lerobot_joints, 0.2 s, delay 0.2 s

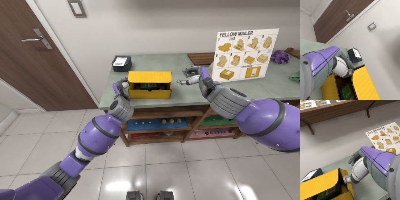R joints 55 60 -45 133 -1 -54 125, 536 -149 1035, 60 62 -51, 79 -55 27, 44, tips 15 17 124, 21 76 125, 4 76 125, -12 77 122. L joints 40 20 -35 115 -33 -64 152, 588 111 977, 88 -45 -11, -42 -88 23, 4, tips 16 -36 125, 21 -53 126, 3 -57 126, -13 -57 121. Torso joints 437. Base. Head 0 50. Camera 161 0 1316, 64 0 -77, 0 -100 0
{"right_j1.pos": 55.3, "right_j2.pos": 60.4, "right_j3.pos": -45.3, "right_j4.pos": 132.9, "right_j5.pos": -1.3, "right_j6.pos": -54.4, "right_j7.pos": 125.1, "right_grip.pos": 46, "right_thumb_x.pos": 14.7, "right_thumb_y.pos": 17.4, "right_thumb_z.pos": 124.3, "right_index_x.pos": 21.1, "right_index_y.pos": 76.2, "right_index_z.pos": 125.3, "right_middle_x.pos": 3.7, "right_middle_y.pos": 76.4, "right_middle_z.pos": 125.1, "right_ring_x.pos": -12.3, "right_ring_y.pos": 76.5, "right_ring_z.pos": 121.6, "left_j1.pos": 39.7, "left_j2.pos": 20.3, "left_j3.pos": -34.8, "left_j4.pos": 115.1, "left_j5.pos": -33.5, "left_j6.pos": -63.7, "left_j7.pos": 151.9, "left_grip.pos": 4, "left_thumb_x.pos": 15.6, "left_thumb_y.pos": -36.4, "left_thumb_z.pos": 125.0, "left_index_x.pos": 21.1, "left_index_y.pos": -53.0, "left_index_z.pos": 125.5, "left_middle_x.pos": 3.4, "left_middle_y.pos": -57.2, "left_middle_z.pos": 126.3, "left_ring_x.pos": -12.7, "left_ring_y.pos": -57.3, "left_ring_z.pos": 121.5, "t1.pos": 437.2, "forward.pos": 0.0, "left.pos": 0.0, "turn_left.pos": 0.0, "pan.pos": 0.0, "tilt.pos": 50.1}

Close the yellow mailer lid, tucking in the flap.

{"right_j1.pos": 69.6, "right_j2.pos": 63.4, "right_j3.pos": -50.2, "right_j4.pos": 131.6, "right_j5.pos": 16.5, "right_j6.pos": -52.5, "right_j7.pos": 103.2, "right_grip.pos": 61, "right_thumb_x.pos": 14.7, "right_thumb_y.pos": 7.9, "right_thumb_z.pos": 124.4, "right_index_x.pos": 21.1, "right_index_y.pos": 85.8, "right_index_z.pos": 125.3, "right_middle_x.pos": 3.7, "right_middle_y.pos": 85.0, "right_middle_z.pos": 125.1, "right_ring_x.pos": -12.3, "right_ring_y.pos": 86.4, "right_ring_z.pos": 121.6, "left_j1.pos": 39.7, "left_j2.pos": 20.4, "left_j3.pos": -34.7, "left_j4.pos": 115.2, "left_j5.pos": -33.1, "left_j6.pos": -63.5, "left_j7.pos": 152.0, "left_grip.pos": 0, "left_thumb_x.pos": 17.0, "left_thumb_y.pos": -44.4, "left_thumb_z.pos": 122.9, "left_index_x.pos": 20.5, "left_index_y.pos": -50.1, "left_index_z.pos": 124.8, "left_middle_x.pos": 3.6, "left_middle_y.pos": -53.7, "left_middle_z.pos": 124.9, "left_ring_x.pos": -12.6, "left_ring_y.pos": -56.0, "left_ring_z.pos": 121.1, "t1.pos": 437.2, "forward.pos": 0.2, "left.pos": -0.1, "turn_left.pos": 0.0, "pan.pos": 0.0, "tilt.pos": 50.0}
